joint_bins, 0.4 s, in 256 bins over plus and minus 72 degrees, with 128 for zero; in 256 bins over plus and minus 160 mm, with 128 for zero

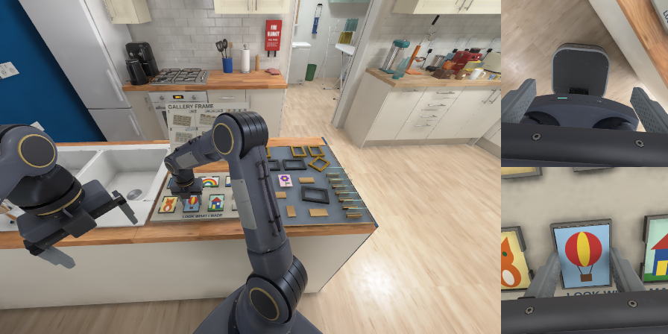R joints -1 33 -7 93 -20 52 55, 503 -261 35, 3 0 -100, -74 -68 -2, 55. L joints -48 24 -5 79 -13 91 44, 378 -6 281, 0 0 -100, 0 -100 0, 110. Torso joints 534. Base. Head -50 42. Camera 27 -65 645, 47 -57 -67, -77 -64 0

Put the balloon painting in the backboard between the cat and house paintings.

128 130 128 126 128 130 128 150 128 128 128 128 128 128 128 255 128 128 128 128 128 128
